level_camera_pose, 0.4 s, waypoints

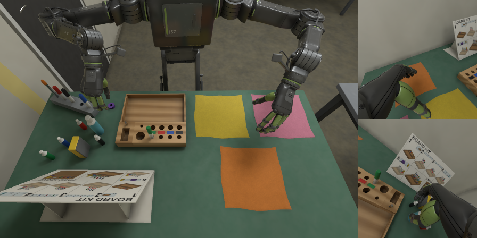R -300 552 414, -2 100 -4, -8 -4 -100, 36, tips 15 21 124, 24 73 125, 6 72 125, -10 40 66, -22 39 59. L 277 556 346, -46 89 3, 8 0 100, 96, tips 15 12 123, 21 -106 124, 4 -106 125, -13 -107 122, -28 -104 102. Base. Camera 760, -2 86 51, 100 2 0
R425638354498600496492496400036t500500500i500500500m500500500r500500500l500500500 L569639337454589503508500600096t500500500i500500500m500500500r500500500l500500500 B500500500

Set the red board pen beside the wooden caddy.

R391638370499600496514496401037l501500500
